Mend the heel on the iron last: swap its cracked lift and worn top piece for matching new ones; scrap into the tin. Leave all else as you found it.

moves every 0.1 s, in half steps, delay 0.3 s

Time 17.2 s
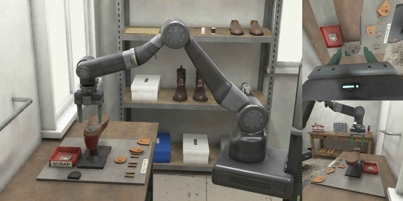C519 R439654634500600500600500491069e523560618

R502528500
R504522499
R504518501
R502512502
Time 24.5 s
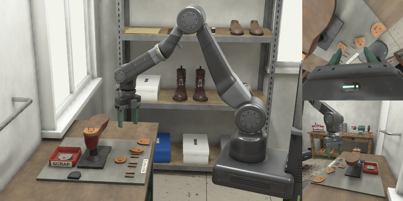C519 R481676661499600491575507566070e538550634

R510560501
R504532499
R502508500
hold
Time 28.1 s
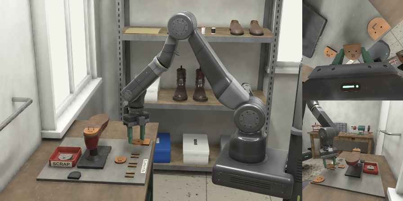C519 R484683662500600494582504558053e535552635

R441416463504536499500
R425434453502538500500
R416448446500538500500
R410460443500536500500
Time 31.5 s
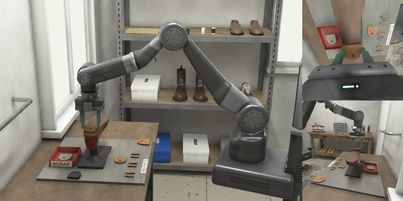C519 R439661634500600500600500491053e521562618

R502500502500500500510
hold
hold
hold
R502496500
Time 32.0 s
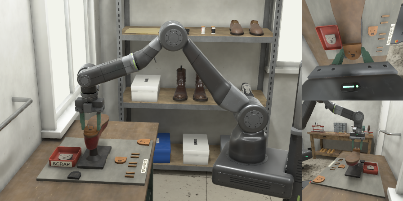C519 R439662634500600500600500491057e521562618

R502488500
R502478500
R502470502
R506466501500500500503
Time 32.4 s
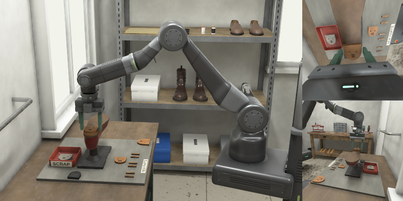C519 R439661634500600500600500491063e521562618

R523468505
R546472510
R571480517
R591490521500500500503
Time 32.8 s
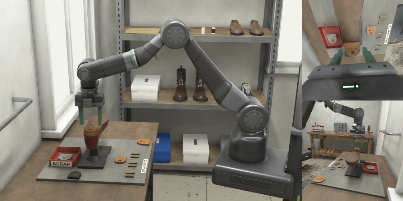C519 R441655634500600500600500491063e525559618

R595504520
R587520519
R562548512
R535574508500502500500
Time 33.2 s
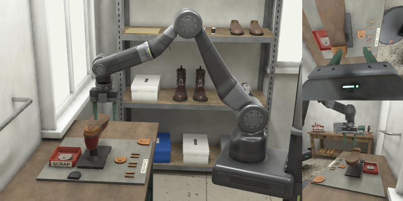C519 R461654638500600500600500491066e538549619

R517594504
R506602501
R502602500
R502596500
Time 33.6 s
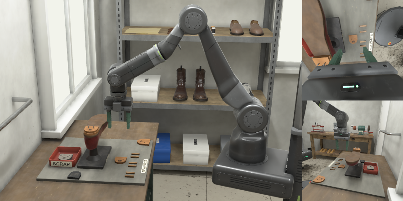C519 R468672640500600500600500491066e536550621

R502576500
R502554500
R502528500
hold
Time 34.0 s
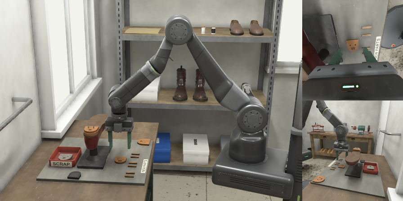C519 R468691640500600500600500491066e524559621

hold
R504510499
R504522499
R502524500
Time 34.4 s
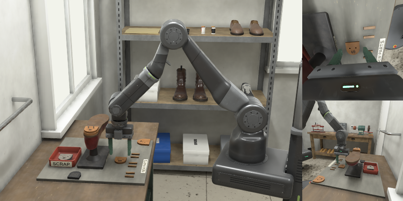C519 R468693640500600500600500491066e522561621

R502520500
R502516500
R502510500
R502504500
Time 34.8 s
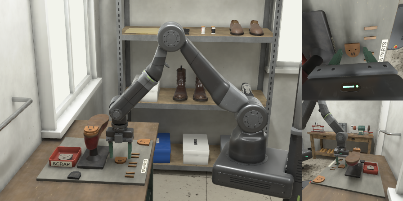C519 R468698640500600500600500491066e519564621

hold
R502498502500500500470
hold
hold
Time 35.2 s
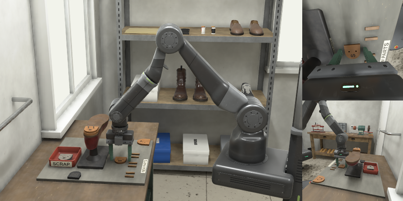C519 R468700640500600500600500491066e518565621

hold
hold
hold
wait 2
R502478500
